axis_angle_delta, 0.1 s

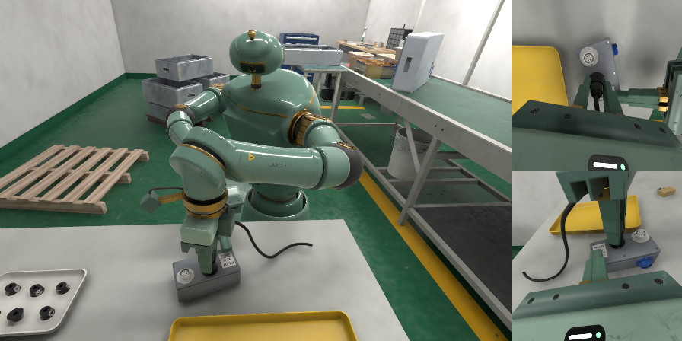R 590 356 59, 37 84 -40, 92 -40 0, 0. L 643 373 74, 1 0 -100, -78 -62 -1, 24. Camera 821 659 466, -61 -60 -52, -72 69 4

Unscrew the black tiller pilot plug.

right position: 0.0 0.0 -0.7; rotation: -0.83 0.55 -0.10 1.0
left position: 0.1 0.0 -0.2; rotation: -0.01 0.02 1.00 24.3; gripper: 1.8
